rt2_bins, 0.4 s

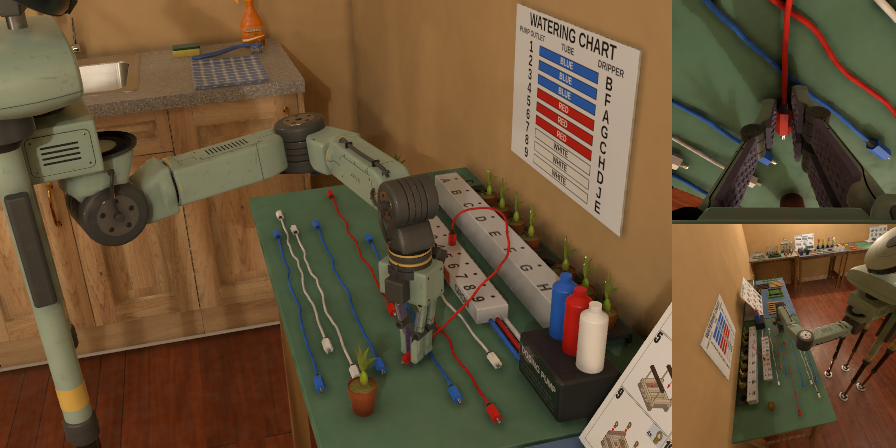R 607 -341 22, 1 -2 -100, 45 -89 2, 13. Base. Camera 133 -1215 720, 34 83 -44, 91 -41 -6

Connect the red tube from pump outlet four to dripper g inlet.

0 141 139 154 133 78 104 255 128 128 128
